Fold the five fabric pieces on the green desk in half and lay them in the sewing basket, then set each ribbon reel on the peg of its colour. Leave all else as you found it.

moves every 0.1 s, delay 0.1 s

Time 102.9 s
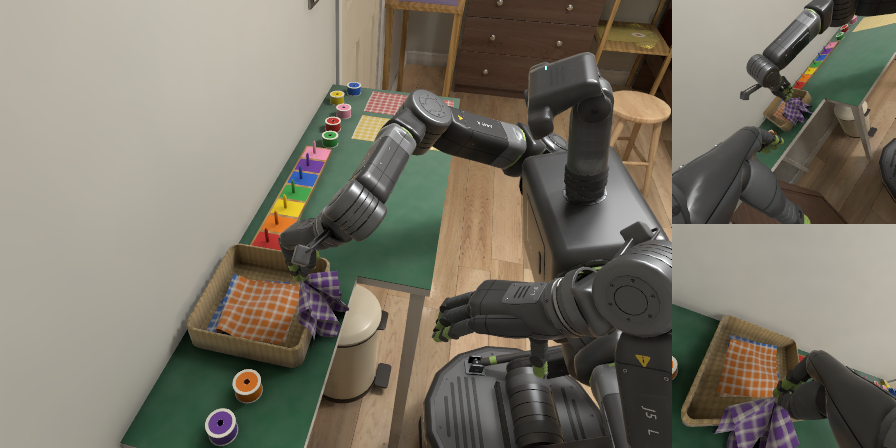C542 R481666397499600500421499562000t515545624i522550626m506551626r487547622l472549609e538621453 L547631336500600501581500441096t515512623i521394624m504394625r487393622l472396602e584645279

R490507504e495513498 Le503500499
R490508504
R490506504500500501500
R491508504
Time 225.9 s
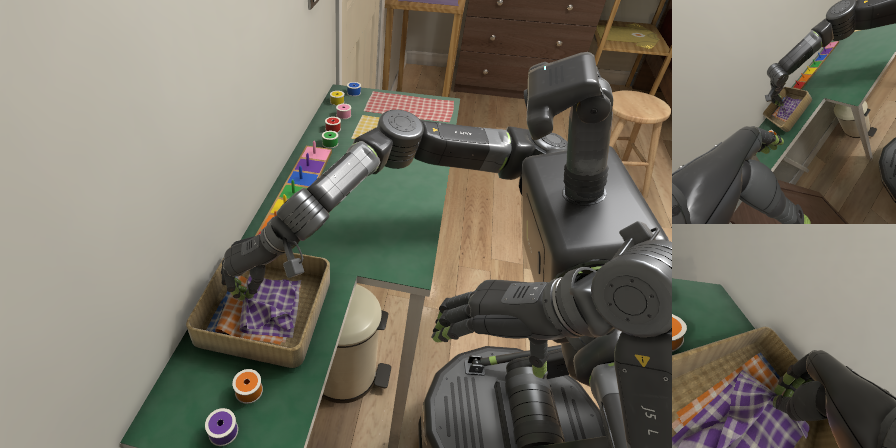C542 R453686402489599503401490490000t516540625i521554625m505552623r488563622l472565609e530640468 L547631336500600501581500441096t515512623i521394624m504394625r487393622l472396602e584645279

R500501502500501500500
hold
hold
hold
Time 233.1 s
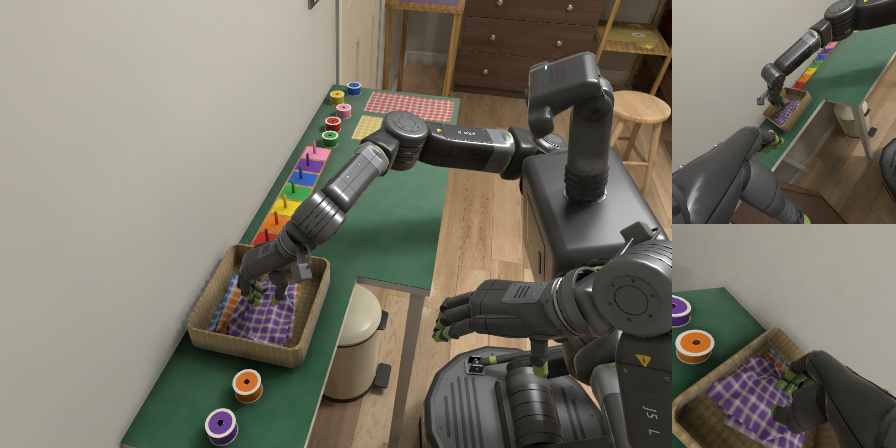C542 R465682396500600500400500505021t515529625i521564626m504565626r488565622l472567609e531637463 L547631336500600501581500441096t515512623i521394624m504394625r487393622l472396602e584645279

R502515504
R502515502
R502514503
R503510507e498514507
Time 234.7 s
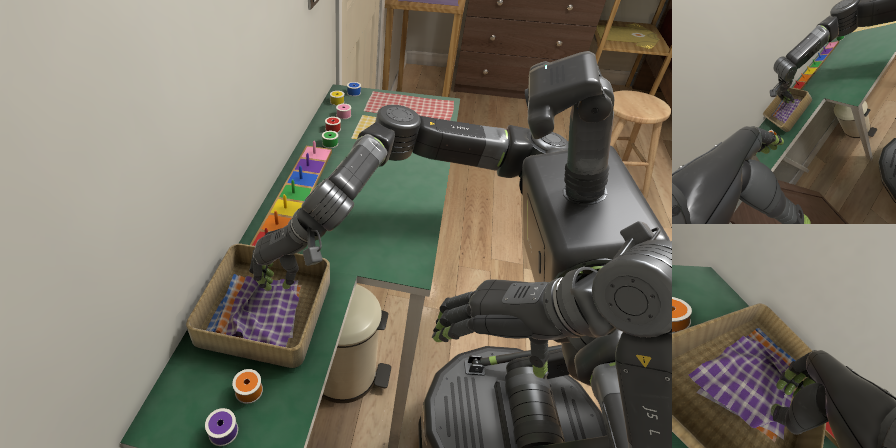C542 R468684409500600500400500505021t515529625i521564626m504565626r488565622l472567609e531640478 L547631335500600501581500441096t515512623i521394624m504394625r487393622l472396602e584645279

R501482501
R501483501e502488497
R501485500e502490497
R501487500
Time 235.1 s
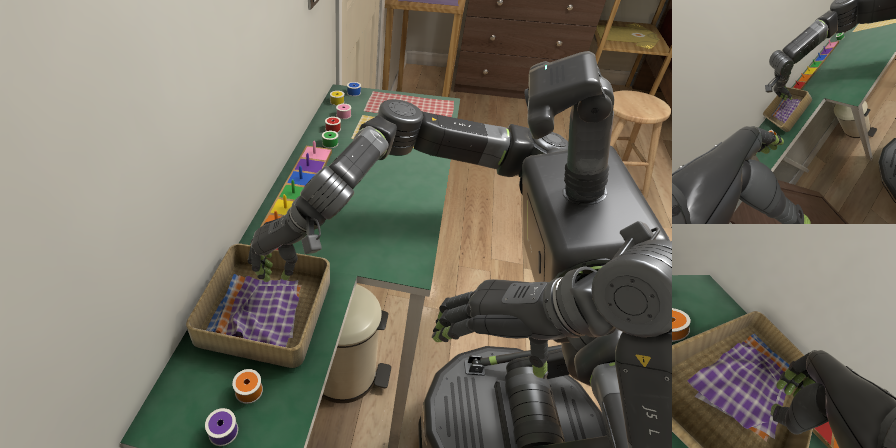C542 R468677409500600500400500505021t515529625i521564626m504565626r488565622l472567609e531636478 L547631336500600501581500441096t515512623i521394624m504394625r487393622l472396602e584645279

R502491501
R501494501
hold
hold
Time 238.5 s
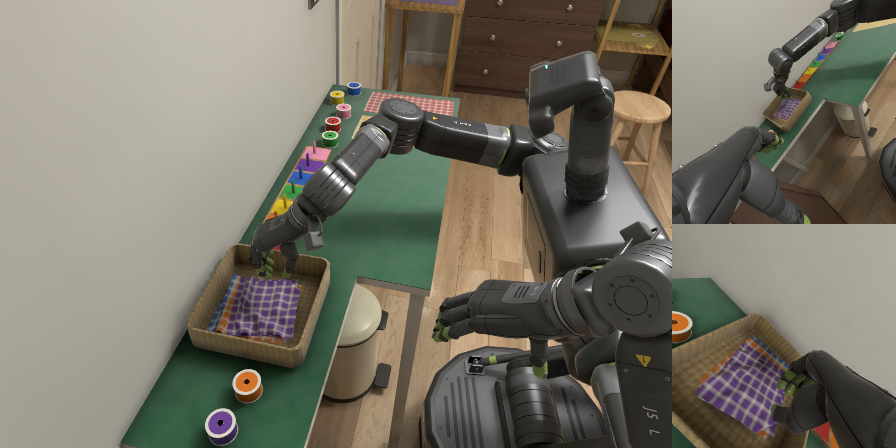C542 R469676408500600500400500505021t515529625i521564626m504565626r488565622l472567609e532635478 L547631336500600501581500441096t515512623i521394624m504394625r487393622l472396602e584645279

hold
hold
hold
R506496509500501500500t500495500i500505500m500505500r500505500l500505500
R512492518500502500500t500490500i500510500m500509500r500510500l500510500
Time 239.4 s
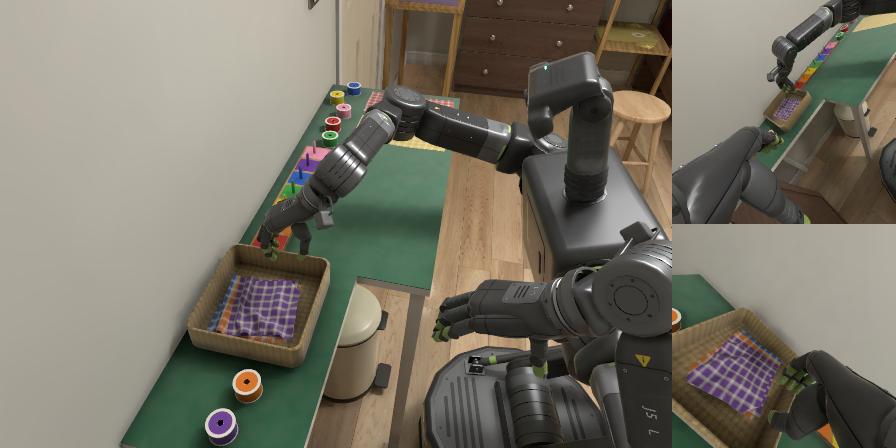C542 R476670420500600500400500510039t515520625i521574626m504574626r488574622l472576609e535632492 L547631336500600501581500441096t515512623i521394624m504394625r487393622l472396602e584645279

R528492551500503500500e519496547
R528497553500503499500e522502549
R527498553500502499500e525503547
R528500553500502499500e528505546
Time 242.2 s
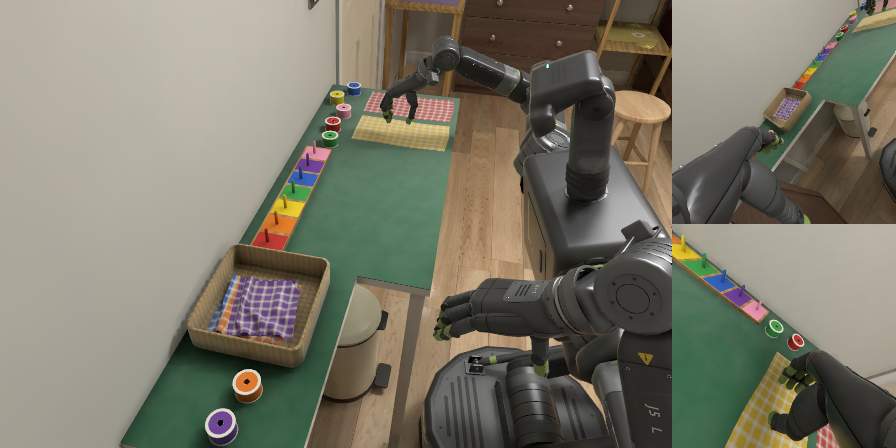C542 R544680563500600500403500526040t515519625i521574626m504574626r488574622l472576609e640659547 L548631336500600500581500441096t515512623i521394624m504394625r487393622l472396602e584645279

R507528519
R503526510
R500518503
R500511500
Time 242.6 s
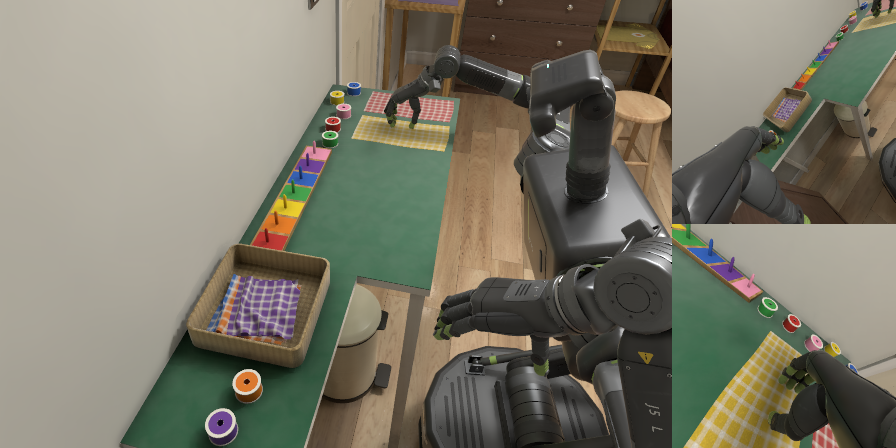C542 R547691570500600500404500526040t515519625i521574626m504574626r488574622l472576609e643660545 L548630336500600500581500441096t515512623i521394624m504394625r487393622l472396602e585645279

R500506499
R500503499
hold
Rm500501500
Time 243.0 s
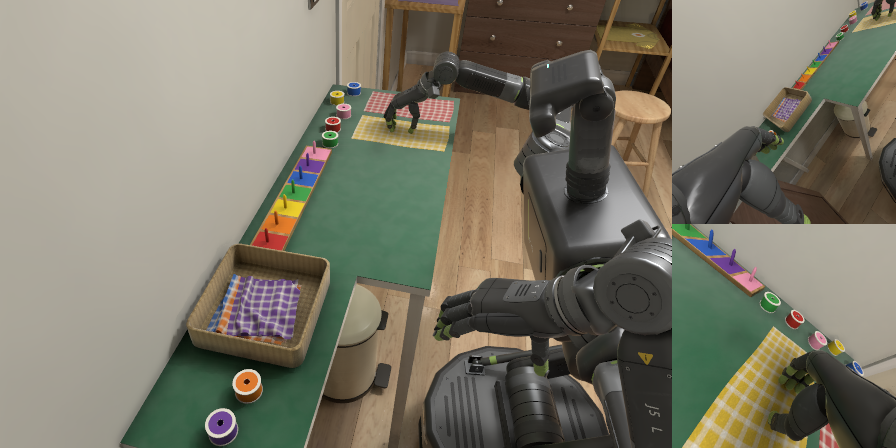C542 R547693570500600500404500526040t515519625i521574626m504574626r488574622l472576609e644660545 L548630336500600500581500441096t515512623i521394624m504394625r487393622l472396602e585645279

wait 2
Rt501500500
Rt502513500i500490500m500489500r500489500l500490500
hold
Ri500489500m500489500
Rt501509499i500493500
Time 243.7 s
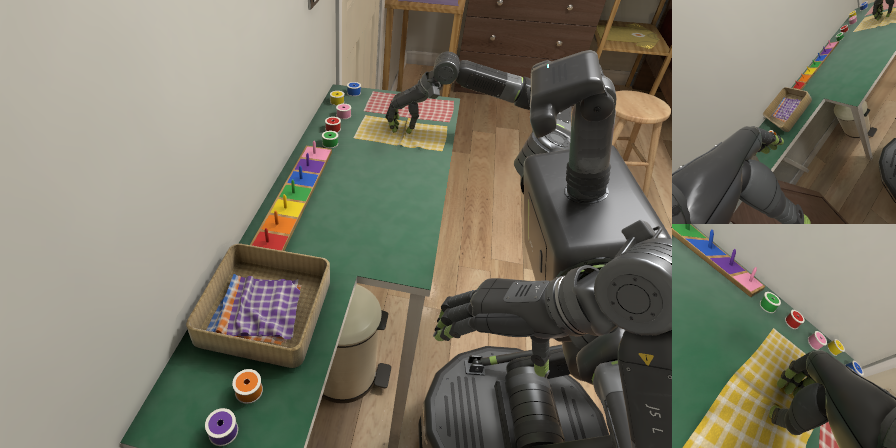C542 R547693570500600500404500526023t516527625i521566626m504564626r488565622l472567609e644660545 L548631336500600500581500441096t515512623i521394624m504394625r487393622l472396602e585645279

R499502500t501508499
hold
Rt500501500i500499499
Rt500498500
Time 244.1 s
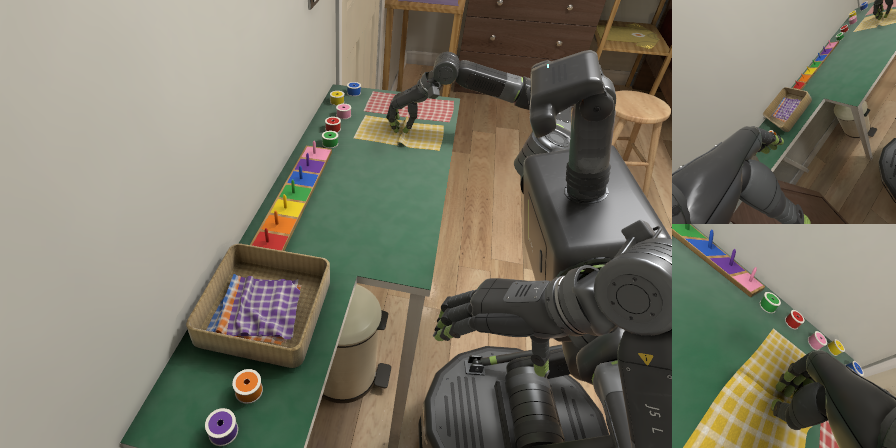C542 R547693570500600500404500526011t517535624i521561626m504561625r488564622l472566609e644660545 L548631336500600500581500441096t515512623i521394624m504394625r487393622l472396602e585645279

hold
hold
hold
R500500500
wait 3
Rt501509500i500489498m501490497r500499500l501498500
hold
R500500499t501510498l500499500
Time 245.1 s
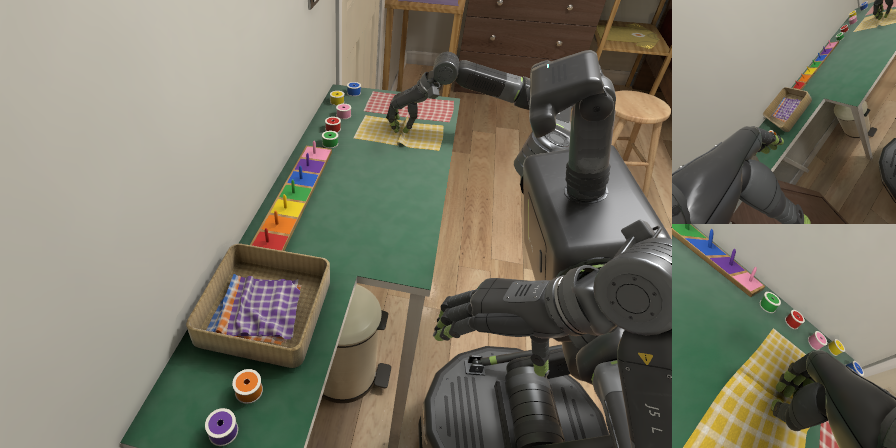C542 R547693570500600500404500526003t517537625i521554624m504555624r488563622l472565609e644660545 L548630336500600500581500441096t515512623i521394624m504394625r487393622l472396602e585645279

hold
Rt501505498
hold
R500500500
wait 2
R499498500
R499496500
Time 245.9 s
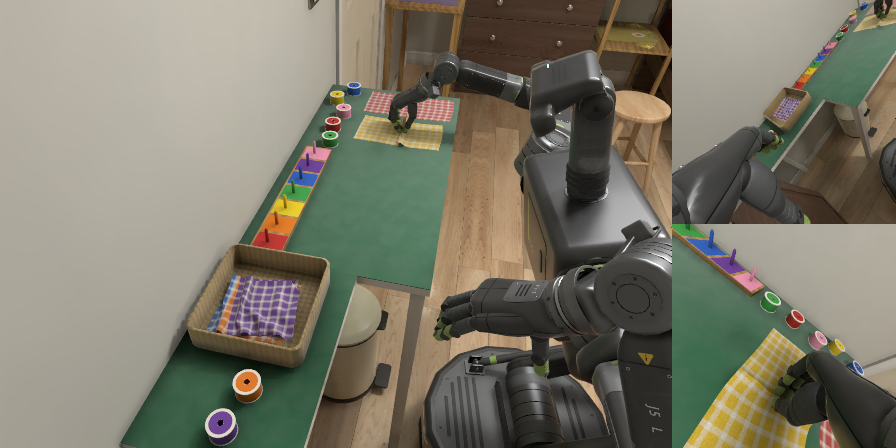C542 R547693570500600500404500526000t517538624i521553624m505552623r488563622l472565609e644660545 L548630336500600500581500441096t515512623i521394624m504394625r487393622l472396602e585645279

R499492500
R500489499
R500485499
R500482499
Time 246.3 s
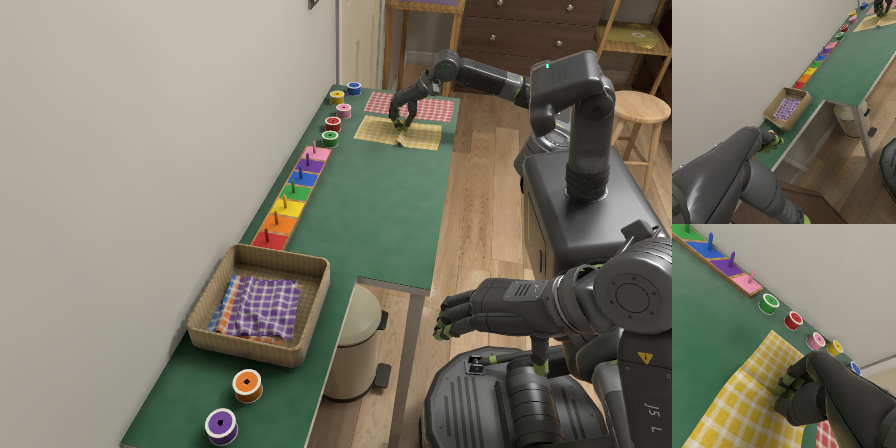C542 R547691570500600500404500526000t517538624i521552624m505551623r488563622l472565609e643660545 L548630336500600500581500441096t515512623i521394624m504394625r487393622l472396602e585645279

R500480500
R499478500
R499478500e493501503
R500478499
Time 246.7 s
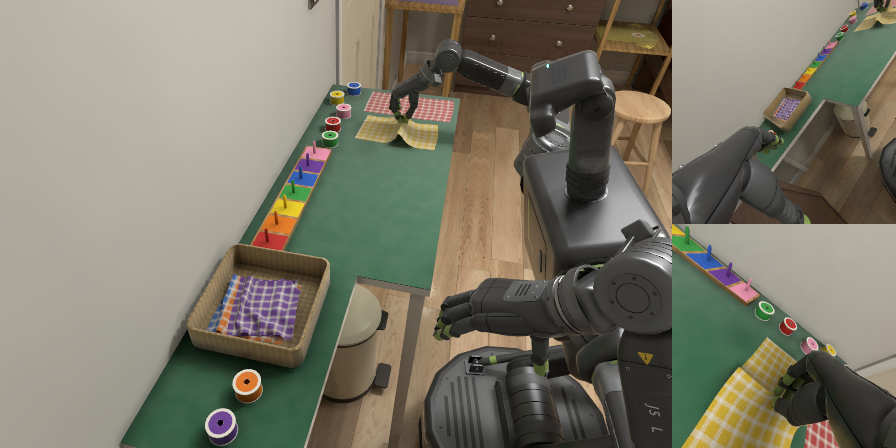C542 R547683570500600500404500526000t517538624i521552624m505551623r488563622l472565609e642659546 L548630336500600500581500441096t515512623i521394624m504394625r487393622l472396602e585645279

R500485499
hold
R500499500
hold
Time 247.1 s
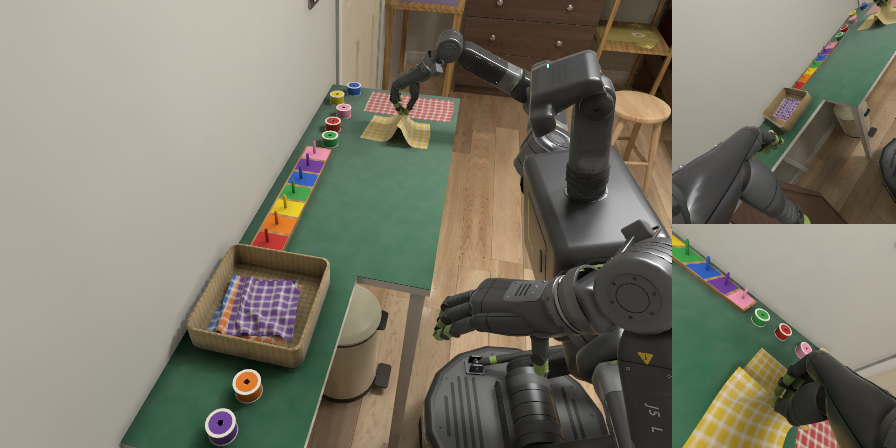C542 R547677570500600500404500526000t517538624i521552624m505551623r488563622l472565609e640659547 L547630336500600500581500441096t515512623i521394624m504394625r487393622l472396602e585645279

hold
hold
hold
R499500499
hold
hold
R499499499
hold
R500499499
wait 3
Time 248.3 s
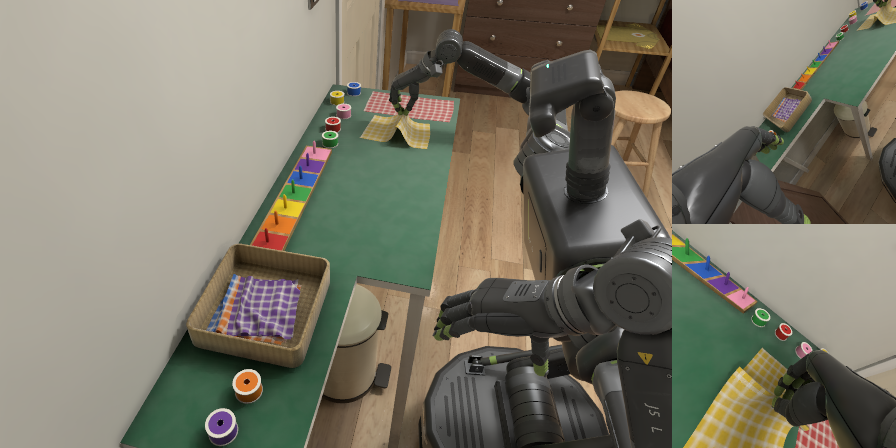C542 R547678570500600500404500526000t517538624i521552624m505551623r488563622l472565609e640659547 L547630336500600500581500441096t515512623i521394624m504394625r487393622l472396602e585645279

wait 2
R499491499
R499481498
R498470496500499500500
R498463495500498500500
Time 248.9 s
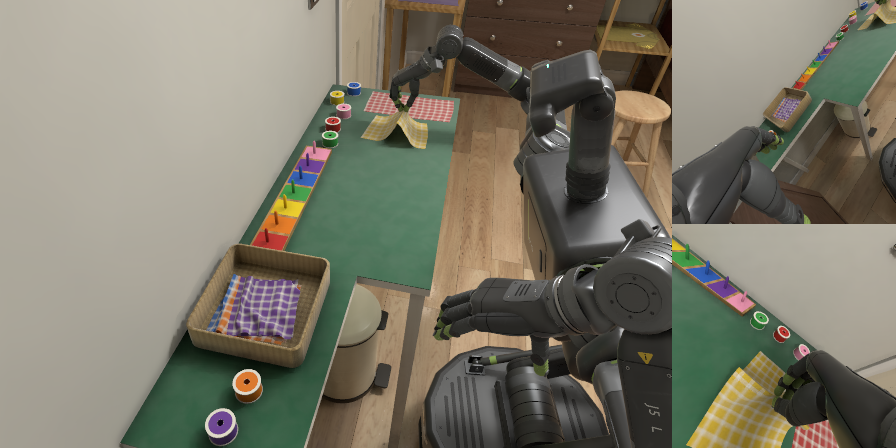C542 R547672569500600500403500526000t517538624i521552624m505551623r488563622l472565609e637658548 L548630336500600500581500441096t515512623i521394624m504394625r487393622l472396602e585645279

R496457491500497500500
R495456486
R493462475500498500500
R491472465500497500500
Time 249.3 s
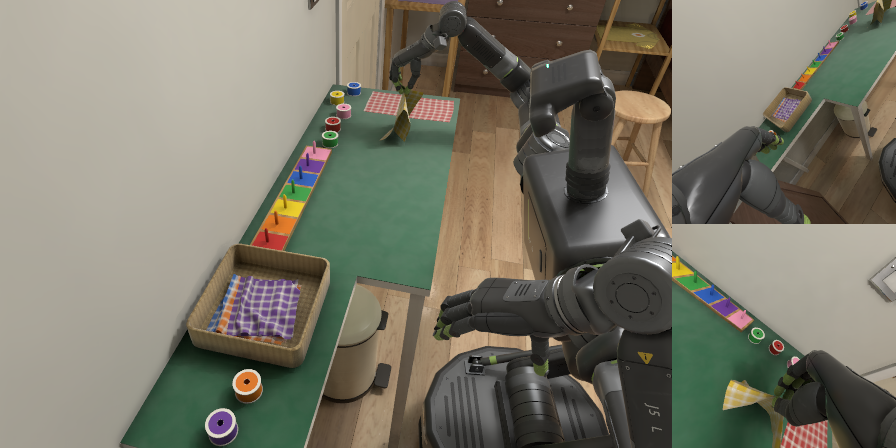C542 R545655564500600500403500523000t517538624i521553624m505551623r488563622l472565609e629654550 L547630336500600500581500441096t515512623i521394624m504394625r487393622l472396602e585645279

R489484456500496500500
R488493452500497500500
R487499451500498500500
R488501452500498500500
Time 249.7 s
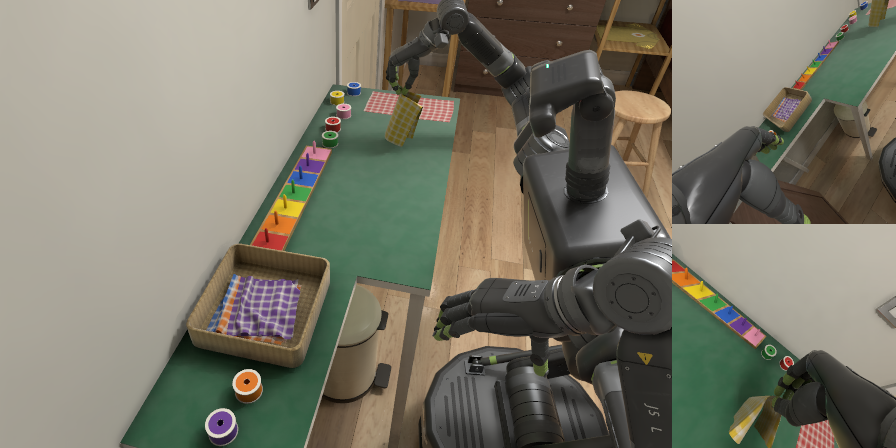C542 R541651548499600500402499520000t517538624i521553624m505551623r488563622l472565609e625653551 L547631336500600500581500441096t515512623i521394624m504394625r487393622l472396602e585645279

R488500451500497500500
R488499451500497500500
R488500452499497500500
R488500452499497500500
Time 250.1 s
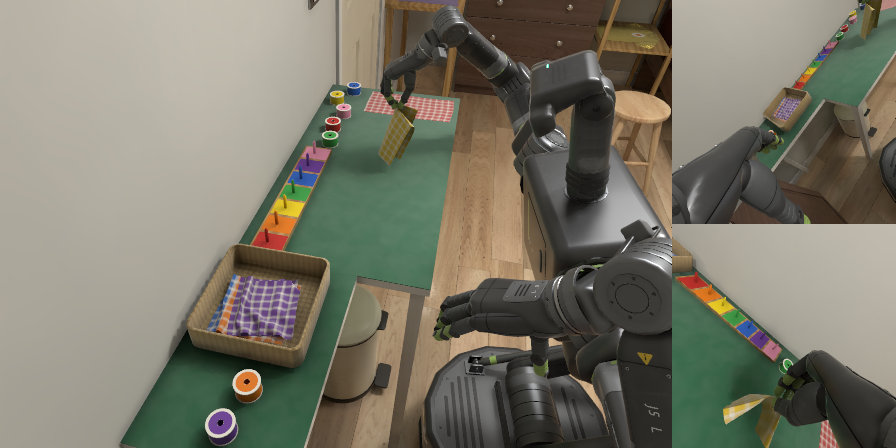C542 R536652529499600501401499516000t517538624i521553624m505551622r488563622l472565609e619650552 L547631336500600500581500441096t515512623i521394624m504394625r487393622l472396602e585645279

R488500451499497500500
R488499452500498500500e466488498
R488500452500498500500e466485497 Le503499500
R488500452500497500500e464484493
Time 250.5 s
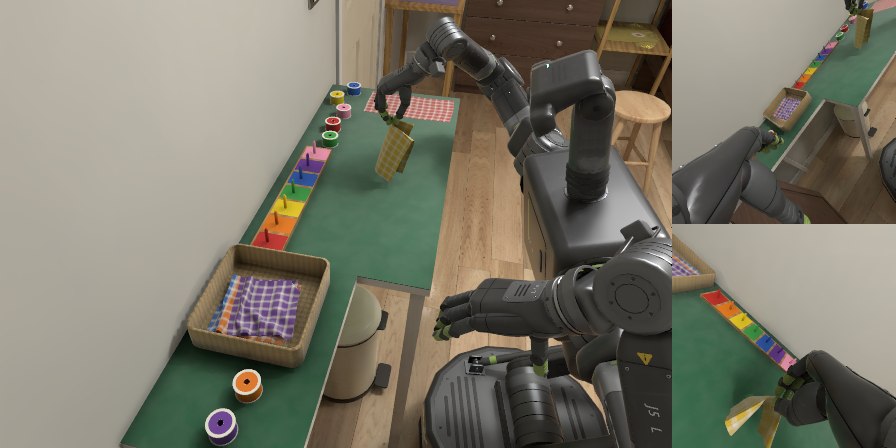C542 R531652507500600500401500513000t517538624i521553624m505551622r488563622l472565609e603645551 L547630336500600500581500441096t515512623i521394624m504394625r487393622l472396602e585644279

R489500452500497500500e463483491
R488500452499497500500
R488499452499498500500
R488499452499498500500
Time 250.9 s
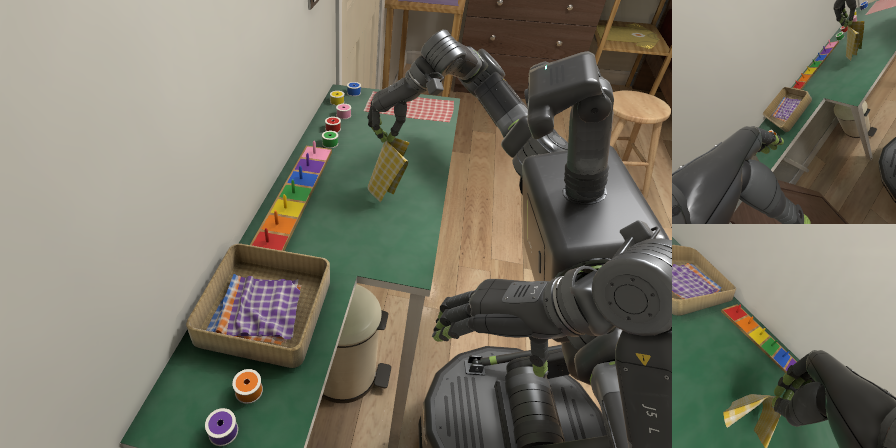C542 R526652491500600500400500509000t517538624i521553624m505551622r488563622l472565609e592640549 L547631336500600500581500441096t515512623i521394624m504394625r487393622l472396602e584645279

R489499452500497500500
R489500452500497500500
R489500453500497500500e461482474
R489500452
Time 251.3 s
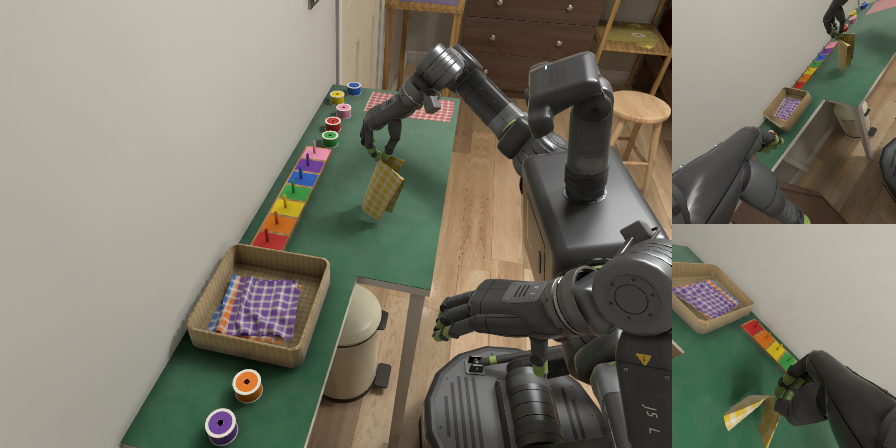C542 R521653469500600500400500505000t517538624i521553624m505551622r488563622l472565609e571632538 L547631336500600500581500441096t515512623i521394624m504394625r487393622l472396602e584645279

R489499452499498501500
R489500452499497500500
R489500453500497500500
R489500453500497500500e470486461
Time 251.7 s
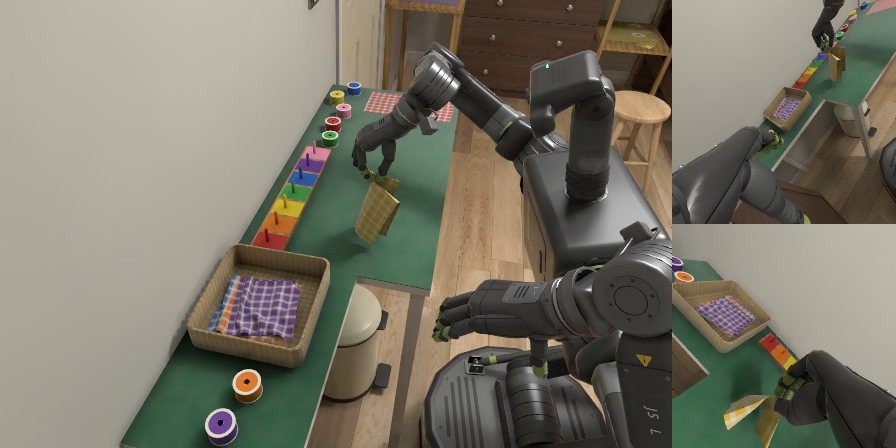C542 R516653450500600500400500502000t517538624i521553624m505551622r488563622l472565609e556626524 L547631336500600500581500441096t515512623i521394624m504394625r487393622l472396602e585645279

R490499453
R489498453499498501500
R489499453499497501500
R489500453
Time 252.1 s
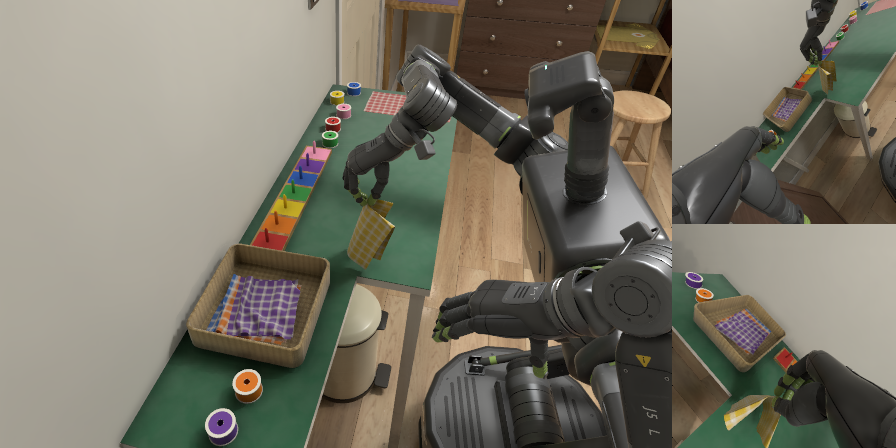C542 R512653431500600500400500498000t517538624i521553624m505551622r488563622l472565609e546622508 L547631335500600501581500441096t515512623i521394624m504394625r487393622l472396602e584645279

R489500453500497501500
R489500453500497501500e485493456
R489500453e488494457
R490499454499498500500e490495455
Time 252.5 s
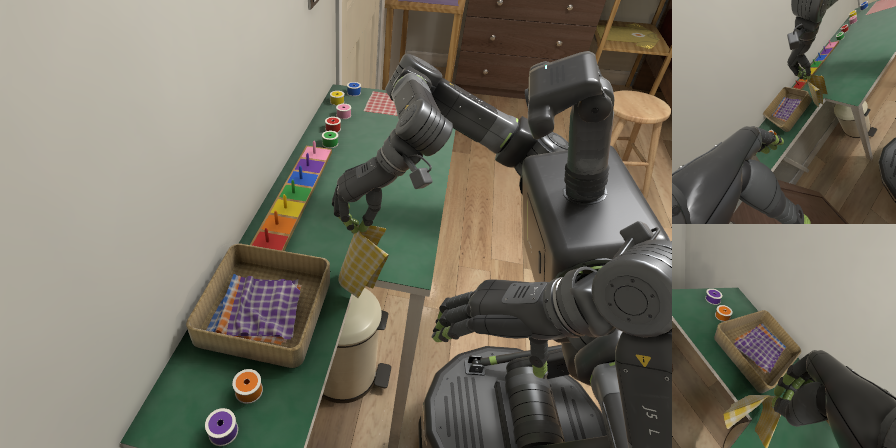C542 R507653414500600501400500495000t517538624i521553624m505551622r488563622l472565609e540620495 L547631336500600501581500441096t515512623i521394624m504394625r487393622l472396602e584645279

R491500457499498500500e492498459
R491499462499498501500
R493498469499498501500
R495499477
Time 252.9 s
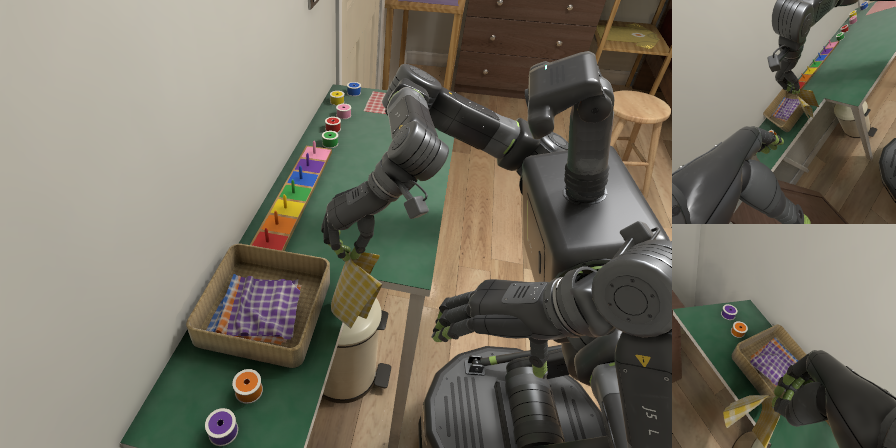C542 R503653397500600500400500493000t517538624i521553624m505551622r488563622l472565609e537618479 L547631335500600501581500441096t515512623i521394624m504394625r487393622l472396602e584645279

R498499487500499500500
hold
hold
hold
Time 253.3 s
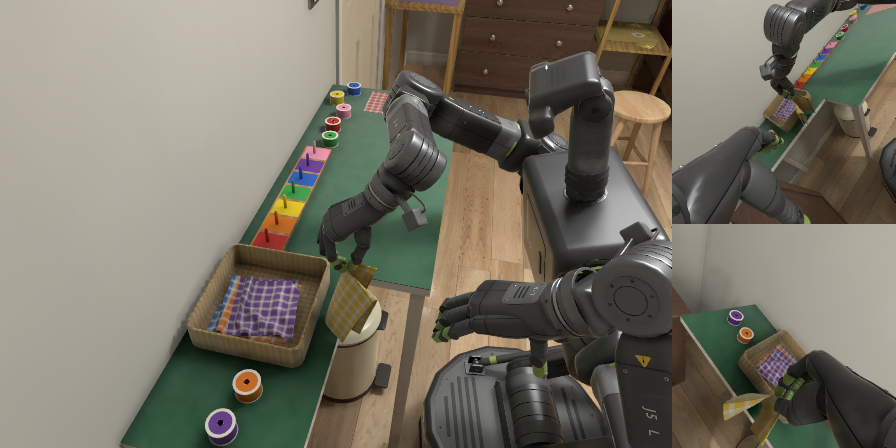C542 R502653392500600500400500491000t517538624i521553624m505551622r488563622l472565609e537619472 L547631336500600501581500441096t515512623i521394624m504394625r487393622l472396602e584645279

hold
hold
R502498502
hold
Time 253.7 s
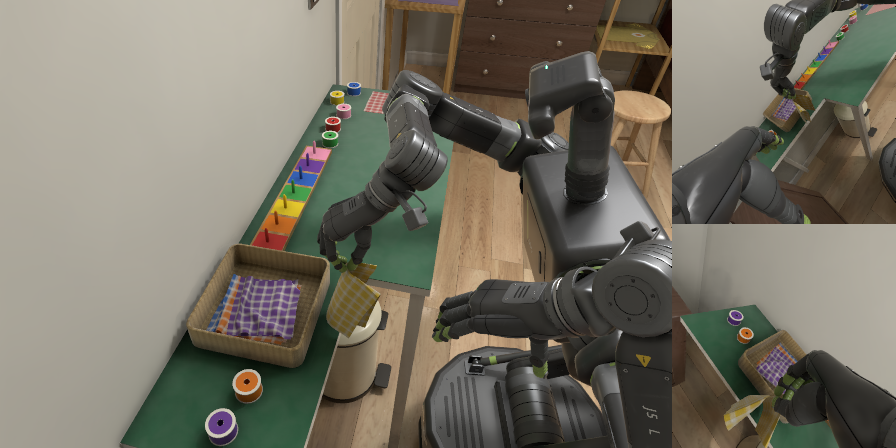C542 R502653392500600500400500491000t517538624i521553624m505551622r488563622l472565609e537619472 L547631336500600501581500441096t515512623i521394624m504394625r487393622l472396602e584645279

hold
hold
hold
hold
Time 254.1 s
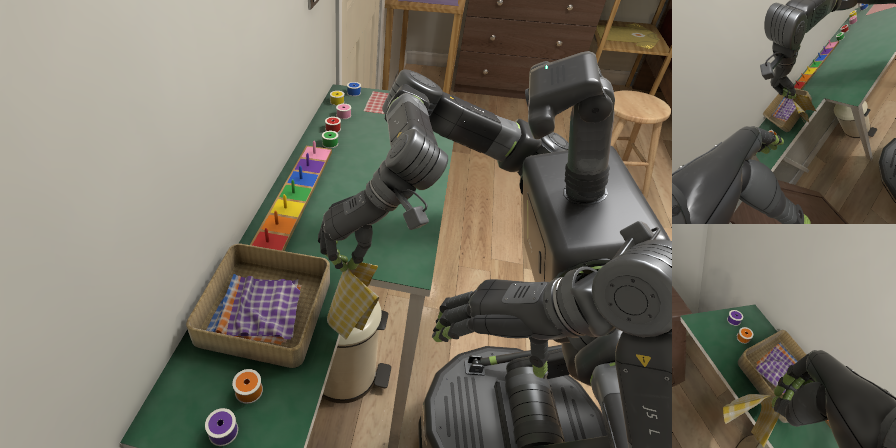C542 R503653392500600500400500491000t517538624i521553624m505551622r488563622l472565609e537619473 L547631336500600501581500441096t515512623i521394624m504394625r487393622l472396602e584645279

hold
hold
hold
hold
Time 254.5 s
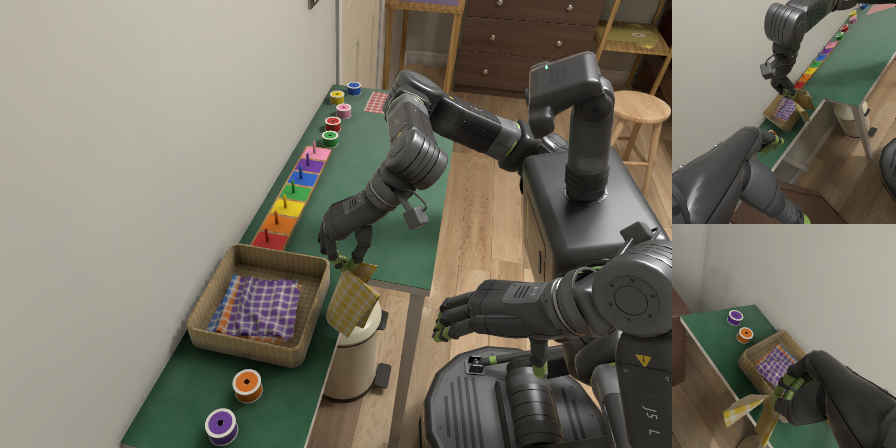C542 R503653392500600500400500491000t517538624i521553624m505551622r488563622l472565609e537619473 L547631336500600501581500441096t515512623i521394624m504394625r487393622l472396602e584645279

hold
hold
hold
hold
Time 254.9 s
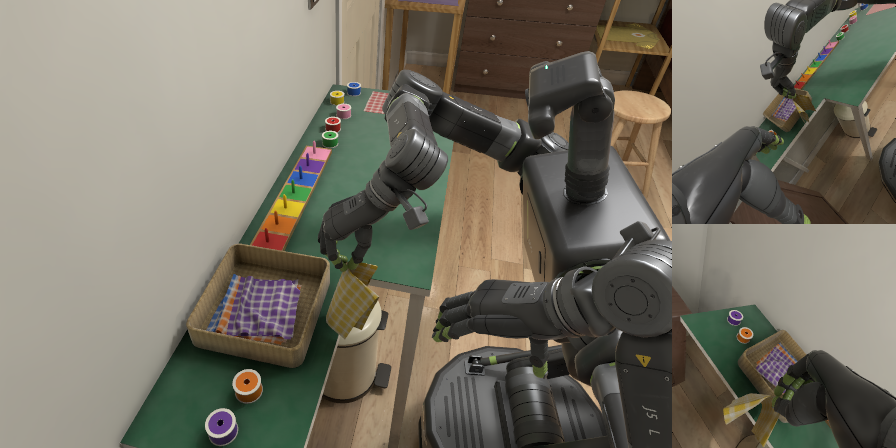C542 R503653392500600500400500491000t517538624i521553624m505551622r488563622l472565609e537619473 L547631336500600501581500441096t515512623i521394624m504394625r487393622l472396602e584645279

hold
hold
hold
hold
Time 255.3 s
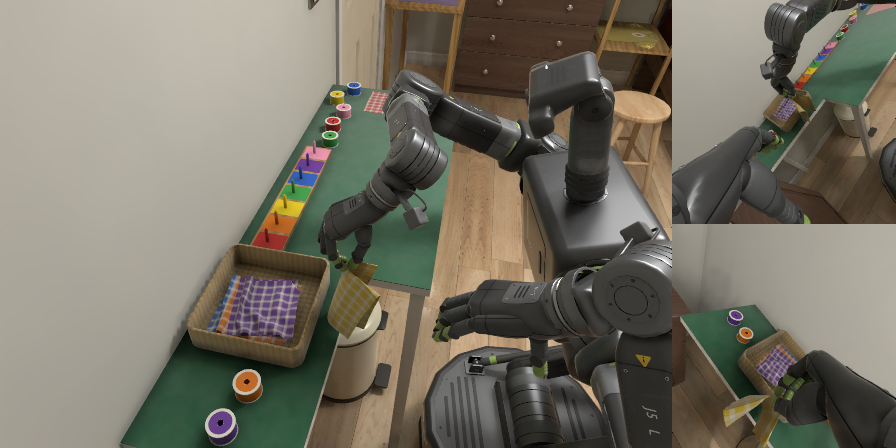C542 R503653392500600500400500491000t517538624i521553624m505551622r488563622l472565609e537619473 L547631336500600501581500441096t515512623i521394624m504394625r487393622l472396602e584645279

hold
hold
hold
hold
hold
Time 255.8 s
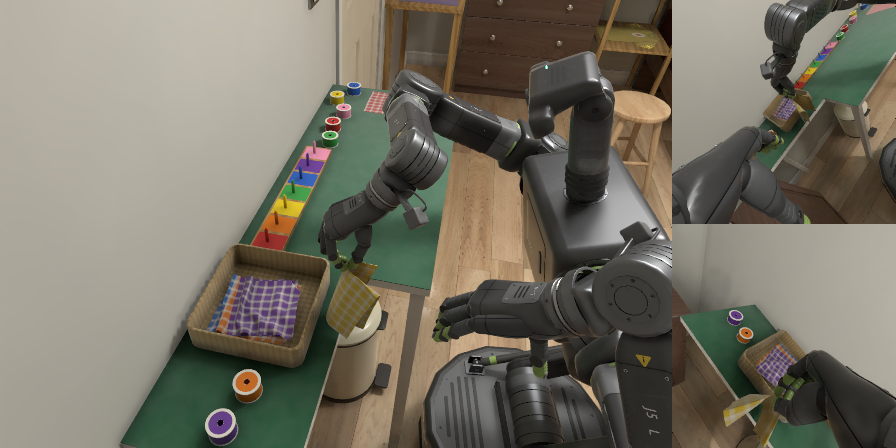C542 R503653392500600500400500491000t517538624i521553624m505551622r488563622l472565609e537619473 L547631336500600501581500441096t515512623i521394624m504394625r487393622l472396602e584645279

hold
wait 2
R499501502
R496502502499500499500
R493504503499500498500
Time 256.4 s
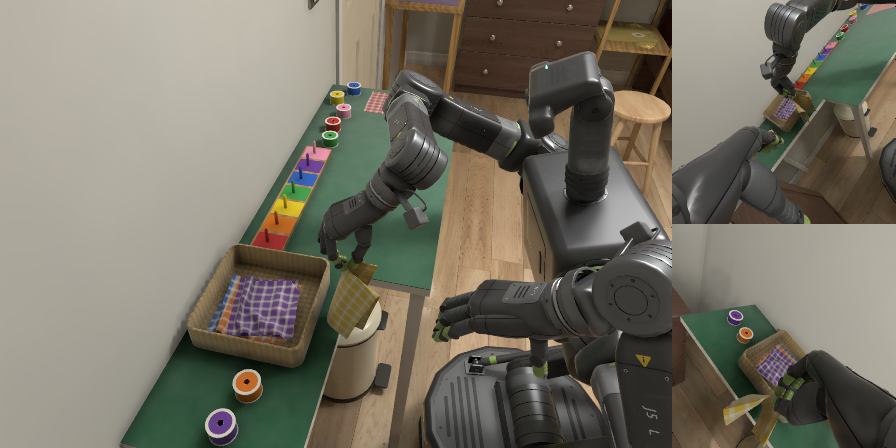C542 R502654392500600500400500491000t517538624i521553624m505551622r488563622l472565609e537619473 L547631336500600501581500441096t515512623i521394624m504394625r487393622l472396602e584645279

R491505504499500498500
R489506504499500498500
R487507504499500497500
R487508504499500497500
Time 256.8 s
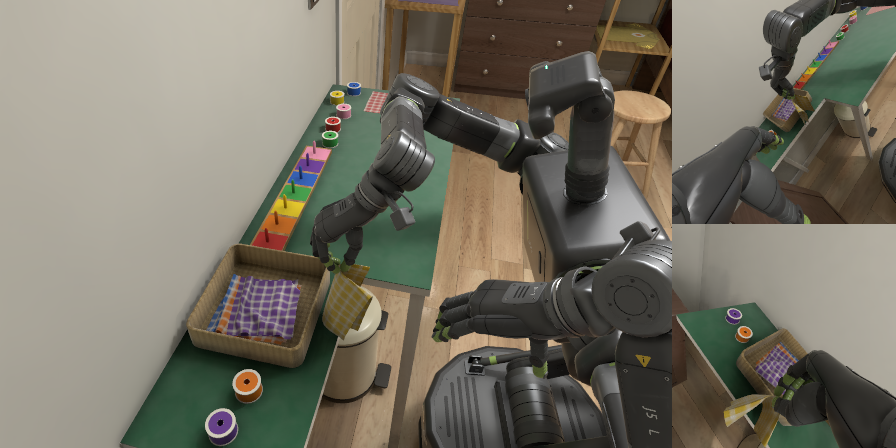C542 R498656393503600499400503491000t517538624i521553624m505551622r488563622l472565609e535622474 L547631336500600501581500441096t515512623i521394624m504394625r487393622l472396602e584645279

R487508504499500497500
R487507504499500497500
R487507504499500497500
R487508504500500497500
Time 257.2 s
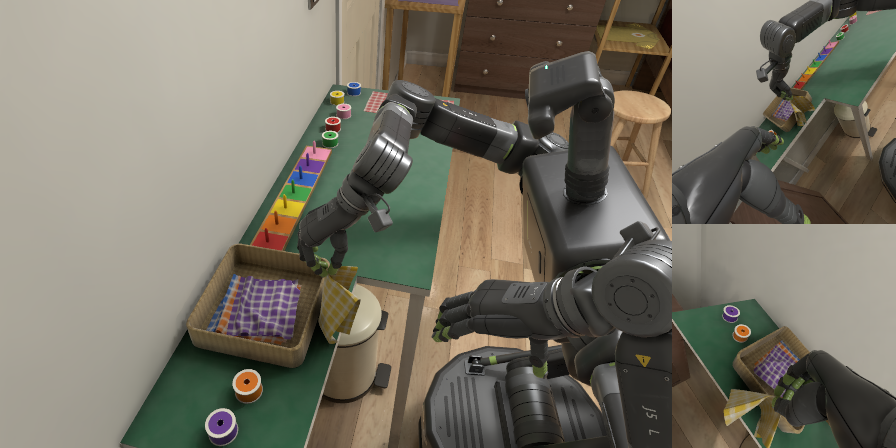C542 R492660394508600498401508491000t517538624i521553624m505551622r488563622l472565609e534625473 L547631336500600501581500441096t515512623i521394624m504394625r487393622l472396602e584645279

R488509505500500497500
R488509504499500497500
R488508504499500497500e499505499
R488508504499500497500
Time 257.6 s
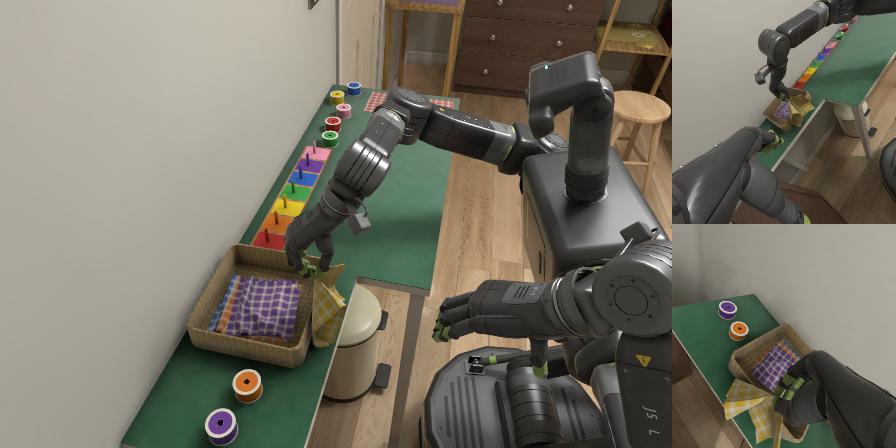C542 R488663396512599497401512491000t517538624i521552624m505551622r488563622l472565609e533628473 L547631336500600501581500441096t515512623i521394624m504394625r487393622l472396602e584645279

R489509504499500497500
R489510503499500497500
R489510503499500497500
R489510504499500497500
